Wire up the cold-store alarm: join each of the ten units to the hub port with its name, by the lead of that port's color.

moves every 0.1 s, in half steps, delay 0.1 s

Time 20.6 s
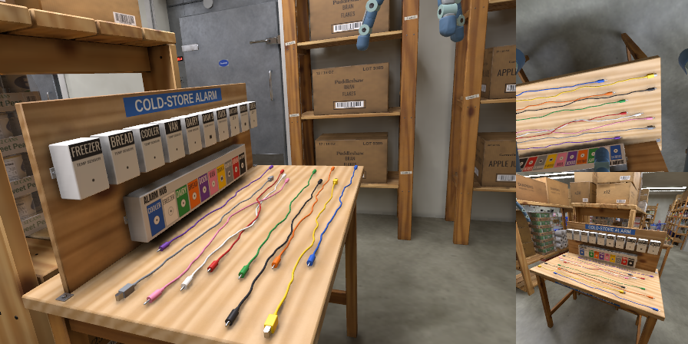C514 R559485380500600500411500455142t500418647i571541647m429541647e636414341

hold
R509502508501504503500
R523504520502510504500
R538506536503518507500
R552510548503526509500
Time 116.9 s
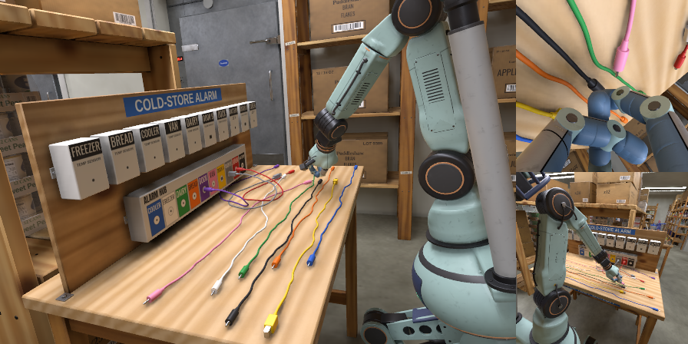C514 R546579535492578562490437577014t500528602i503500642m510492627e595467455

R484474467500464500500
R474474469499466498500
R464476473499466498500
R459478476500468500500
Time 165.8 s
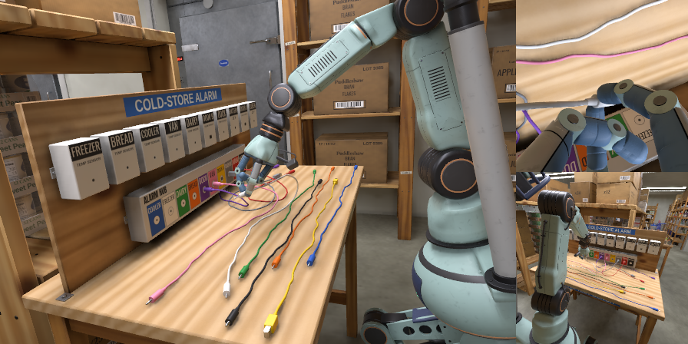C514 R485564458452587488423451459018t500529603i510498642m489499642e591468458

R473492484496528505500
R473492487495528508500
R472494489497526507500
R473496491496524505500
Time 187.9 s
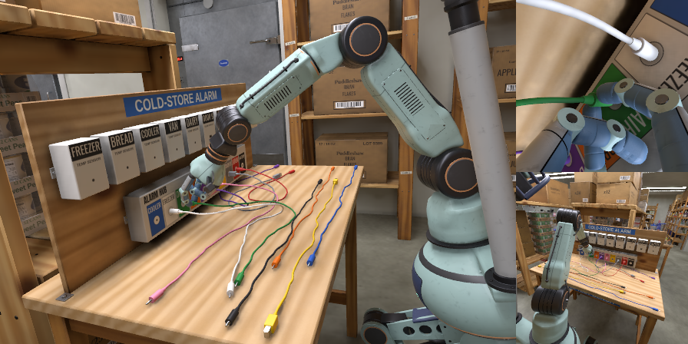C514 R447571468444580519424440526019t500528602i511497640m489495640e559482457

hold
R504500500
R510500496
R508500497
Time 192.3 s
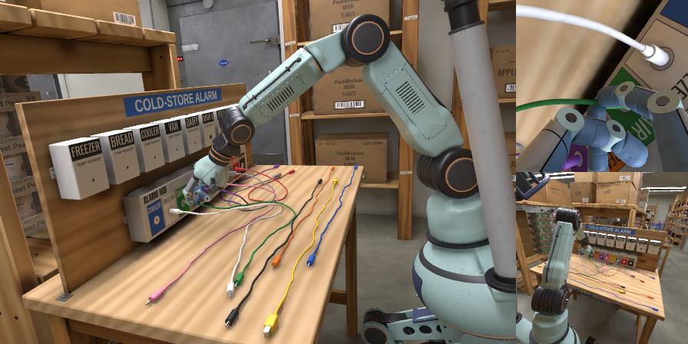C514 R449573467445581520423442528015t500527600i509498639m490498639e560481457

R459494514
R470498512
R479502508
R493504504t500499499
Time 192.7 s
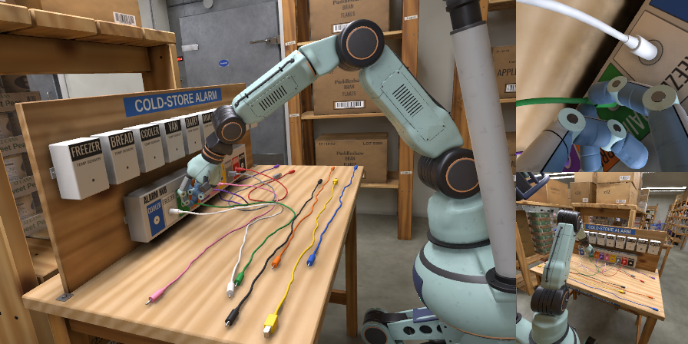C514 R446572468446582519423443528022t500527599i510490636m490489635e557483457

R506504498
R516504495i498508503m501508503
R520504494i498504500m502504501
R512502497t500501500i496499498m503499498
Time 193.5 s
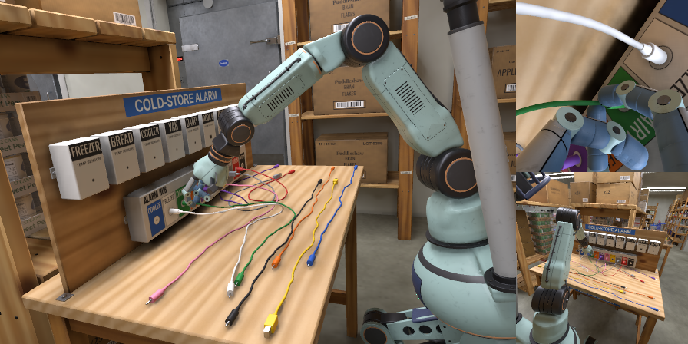C514 R449573467445581520424442528015t500527598i510499640m491499639e561481457

Rt500499499i504501500
Rt500499499i505500499m495500499
Ri504504501m495504501
Rt500500499i506508504m494507504
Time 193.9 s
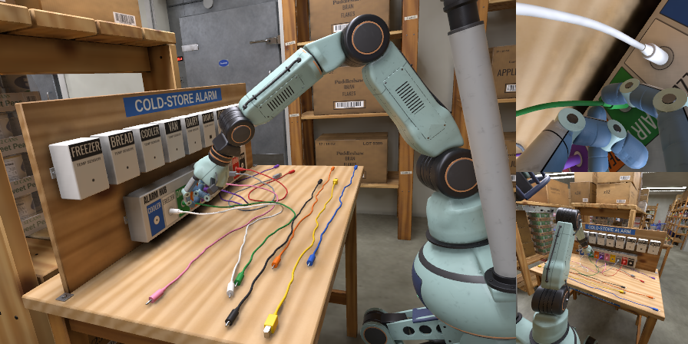C514 R450573467445581520424442528019t500527599i513501640m487501639e561481457

Ri504508504m496508504
Ri502506503m498505503
Rt500500501i501503502m499503502
Ri501502502m499502502
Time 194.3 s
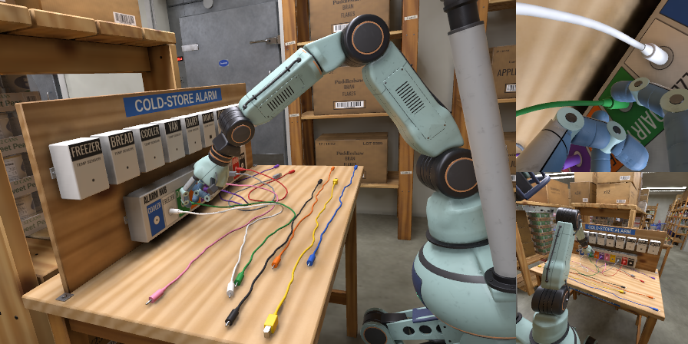C514 R450573467445581520424442528028t500527598i518509644m483508643e561481457

Rt500501502
Rt500501502i501501502m499501502
Rt500501503m499501502
hold
R502496499
R510480496
R519462493
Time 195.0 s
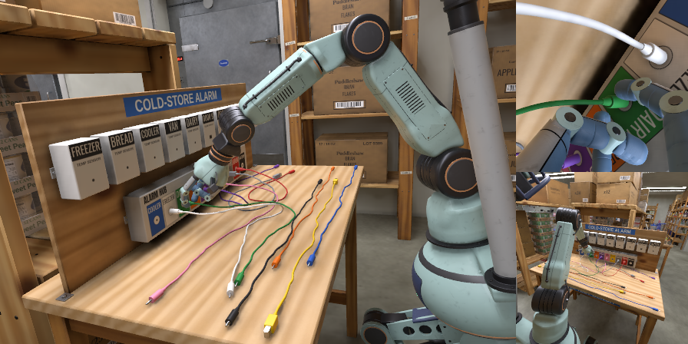C514 R450572467445581520424442528033t500528602i520511647m480511647e561481457

R531458485500492500500
R539464475500482500500
R540472463500472500500
R540480451500466500500
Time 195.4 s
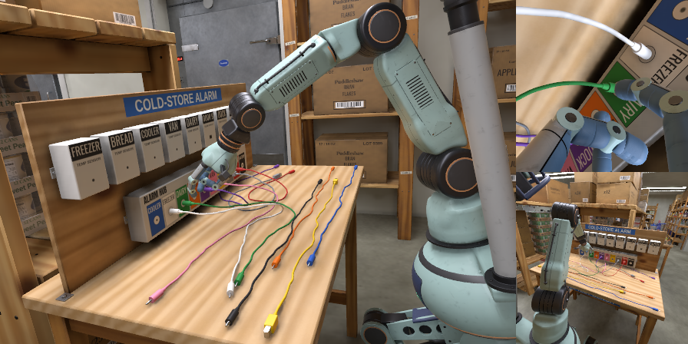C514 R457564462443581515422441521033t500528602i520511647m480511647e569476457

R540488439499464498500
R538492429499464498500
R534494419499464498500
R534496412500464500500
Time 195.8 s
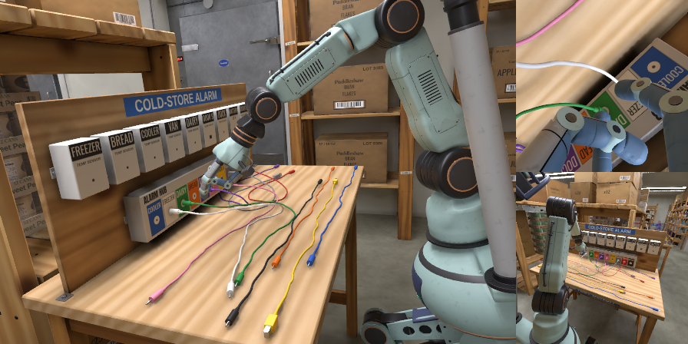C514 R465561448442581499419442499033t500528602i520511647m480511647e579472457

R533500406500464500500
R531504403499464498500
R528506402499464498500
R524506402499466498500
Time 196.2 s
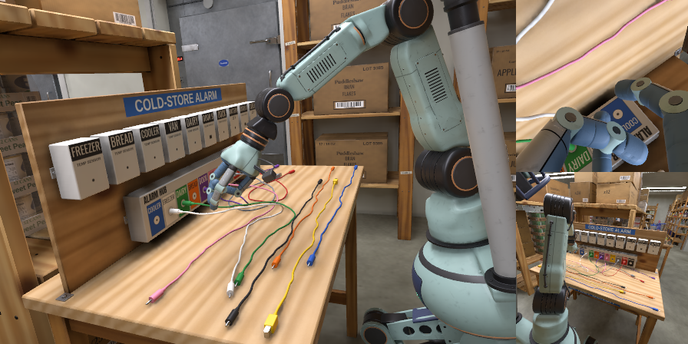C514 R472561427444581484422442477033t500528602i520511647m480511647e582470456

R522508401497466499500
R522510401498466501500
R521512402500464500500
R518512401499464498500
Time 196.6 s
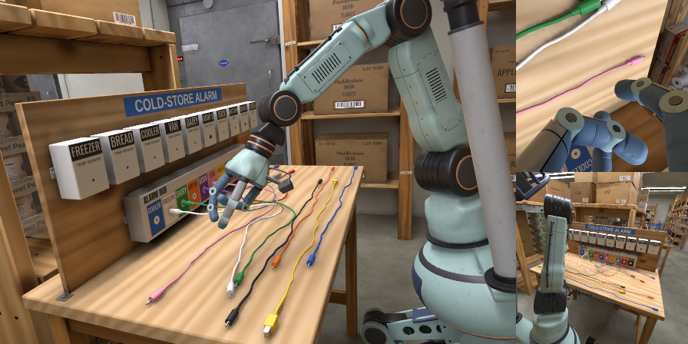C514 R478563406449581471430442458033t500528602i520511647m480511647e580471454

R516514405497464499500
R516516412497464499500
R514516420500464500500
R511518427500464500500
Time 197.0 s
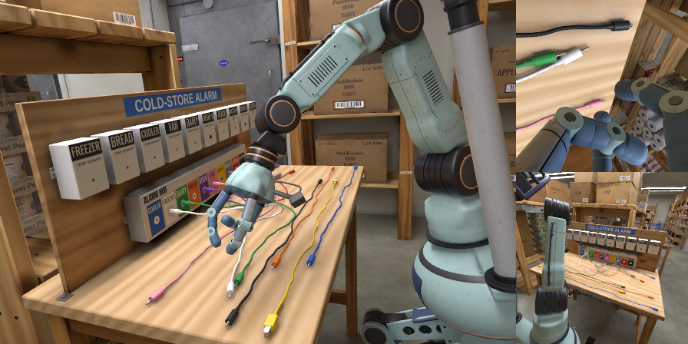C514 R481566385460581458444442441033t500528602i520511647m480511647e574473449

R508518441497464499500
R505518452497464499500
R505516466500468500500
R502514477500472500500
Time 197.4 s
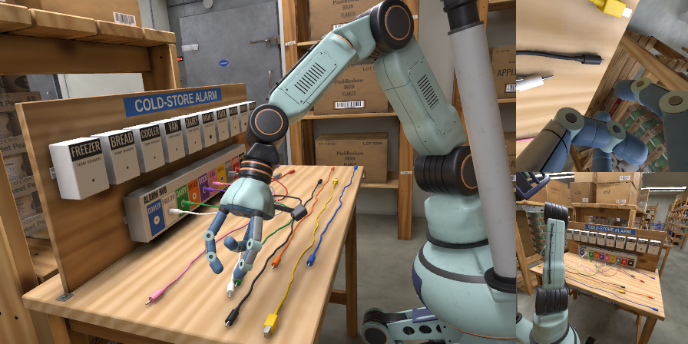C514 R483570372472581449461442429033t500528602i520511647m480511647e567477444

R500510488500478500500
R498506497500486500500
R500502500498492501500
hold
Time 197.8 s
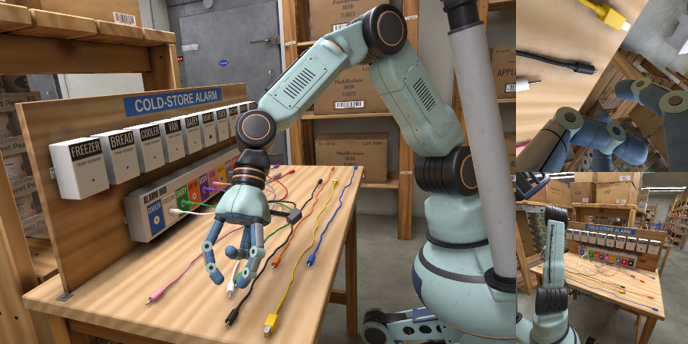C514 R483572370480581446472442424033t500528602i520511647m480511647e563479442

hold
hold
R498516501502502499500
R498532501
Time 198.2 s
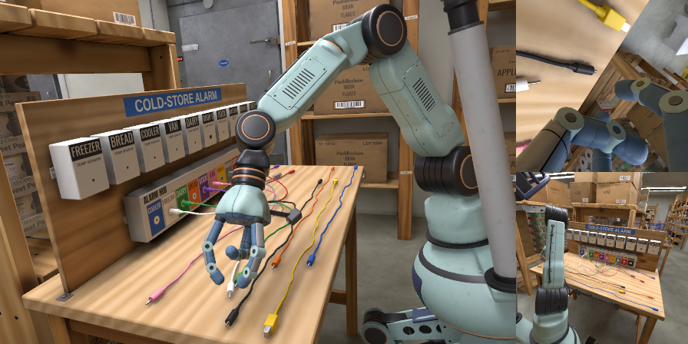C514 R484572370479581445472441424033t500528602i520511647m480511647e563479442

R498542501
R498544504500502500500
R497544502
R498538501500502500500
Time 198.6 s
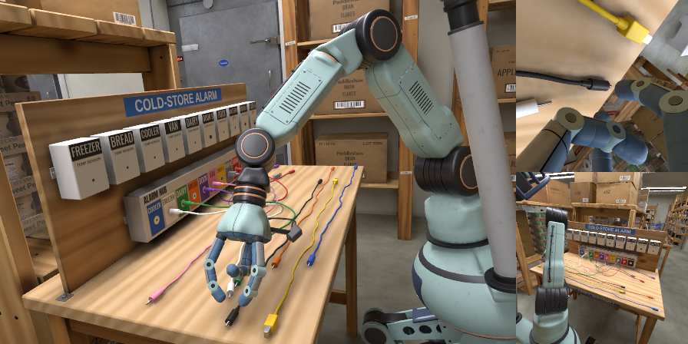C514 R483581371479581446471442424033t500528602i520511647m480511647e559482441

R500530500
R500518500
R500508500
hold
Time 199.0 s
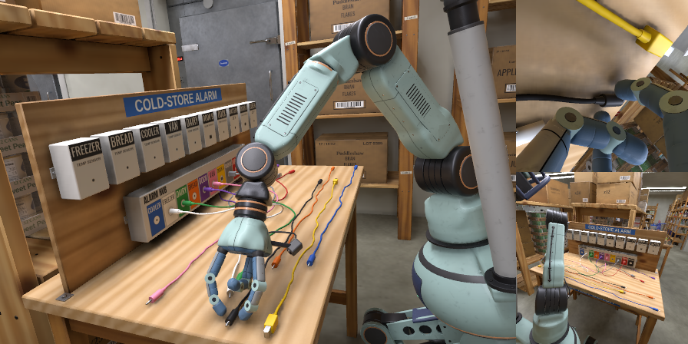C514 R483587371479581446470442424033t500528602i520511647m480511647e556484440

hold
Ri491495500m509495500
Ri478487488m522487488
Ri477487487m523487487
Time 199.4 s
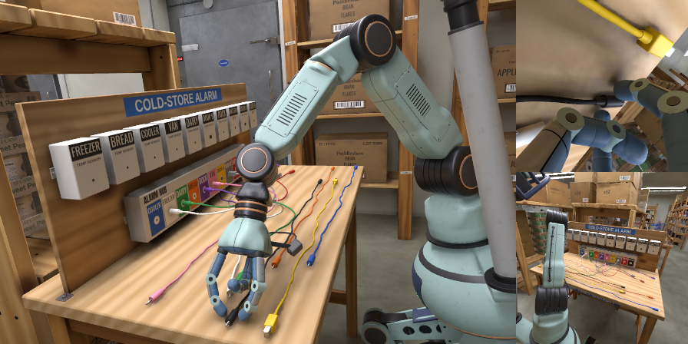C514 R483587371479581446471442424028t500528602i516509647m484509647e556484440

Ri478487484m522487484
Ri476492483m524491483
Ri475495482m525495482
Ri475497483m525497483
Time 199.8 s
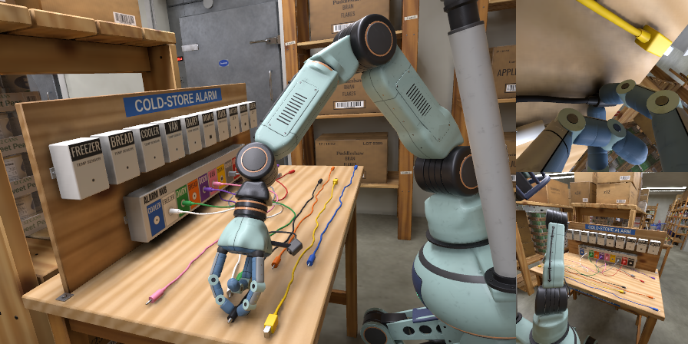C514 R483586371479581446471442424017t500528602i511500642m489500642e556484440

hold
hold
R491484508
R480466520
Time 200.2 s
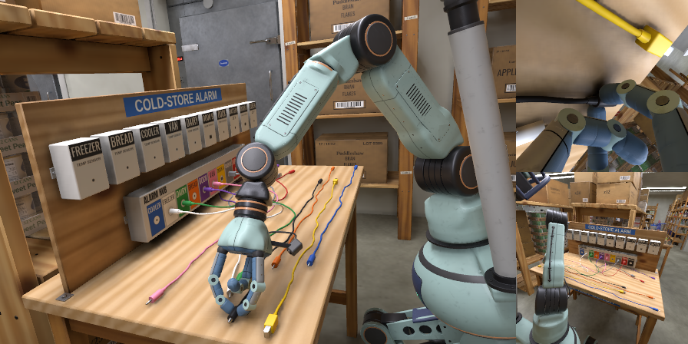C514 R483586371479581446471442424017t500528602i511500642m489500642e556484440

R475452539
R475446558
R480448577
R484454588
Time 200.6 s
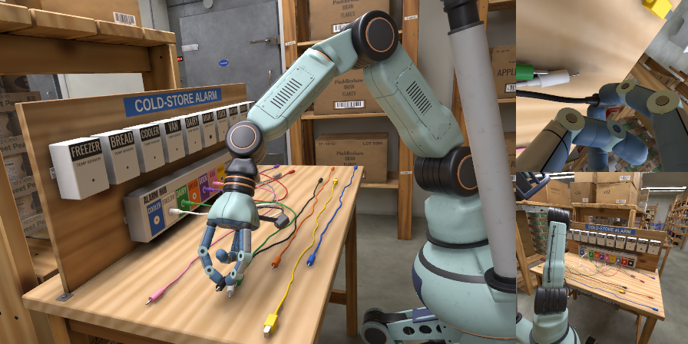C514 R478576381479581446471442424017t500528602i511500642m489500642e559482444

R492462592500508500500
R498468594502518499500
R504474597502528499500
R506478600500532500500
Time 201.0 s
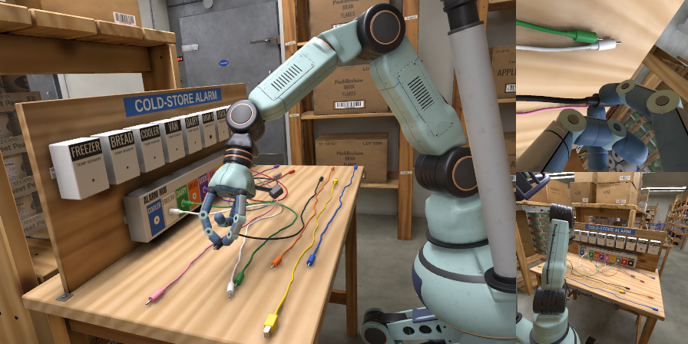C514 R476568401474582448464442427017t500528602i511500642m489500642e566477451

R507482597500532500500
R508484599502532499500
R511486600502530499500
R512488599502528499500
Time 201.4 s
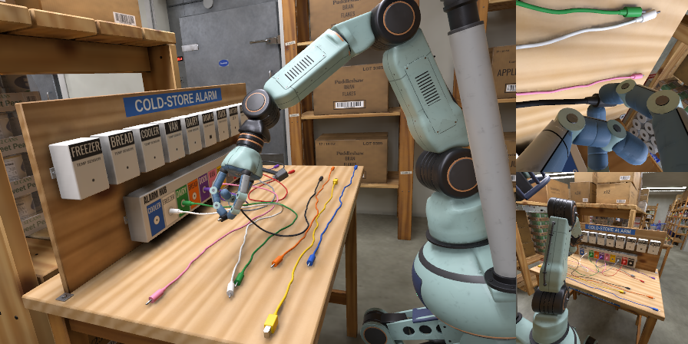C514 R478564423463581455447442438017t500528602i511500642m489500642e576472457

R512490601502530499500
R512492599501528502500
R514494600501528502500
R514494600502528499500
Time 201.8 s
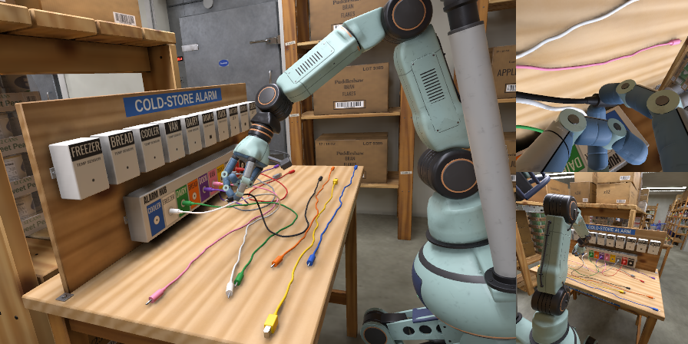C514 R480561445453581464436441451017t500528602i511500642m489500642e584470459

R516494601502528499500
R516496601502528499500
R515498599500528500500
R514498597500526500500
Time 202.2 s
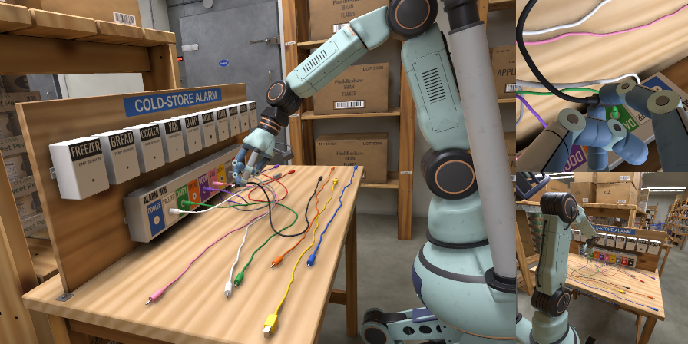C514 R483560468447581475427442465017t500528602i511500642m489500642e589469459

R515500599502526499500
R515500599502528499500
R515500599502528499500
R515500599502528499500
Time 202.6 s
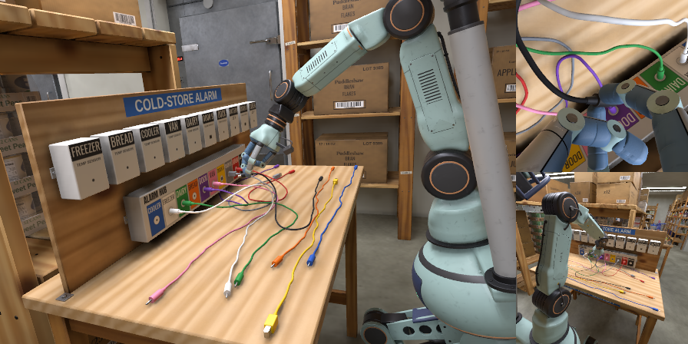C514 R487560490443581485421442481017t500528602i511500642m489500642e588469460

R515502599501528502500
R515504599501530502500
R517504598502530499500
R517504598502530499500
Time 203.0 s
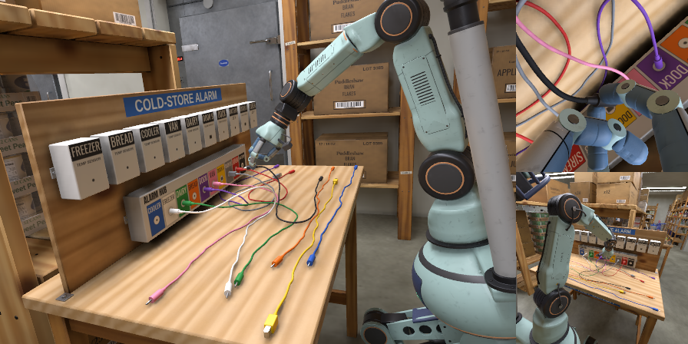C514 R490560512441581498419441498017t500528602i511500642m489500642e586470462

R515504599502532499500
R514506600500534500500
R513506596500534500500
R513508596503534501500
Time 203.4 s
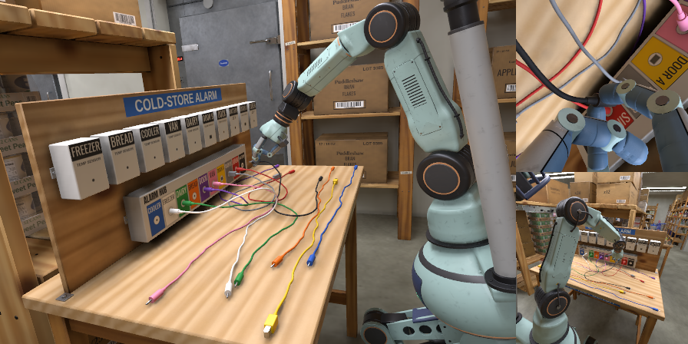C514 R493562534443581511421442517017t500528602i511500642m489500642e582472468

R511508597503524501500
R509508596502512499500
R506510588
R503512576501502502500
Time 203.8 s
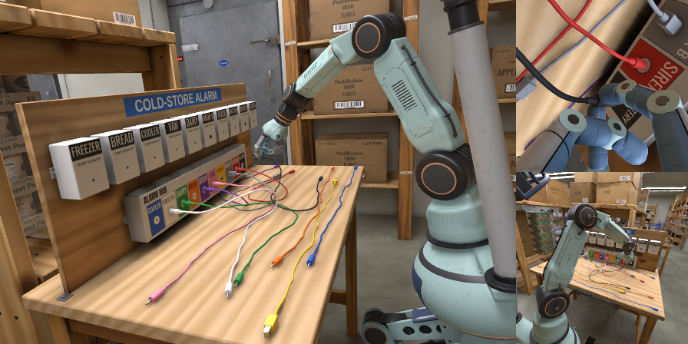C514 R496563556445581520424442528017t500528602i511500642m489500642e577476477

R497512556
R492510536
R493504519
hold
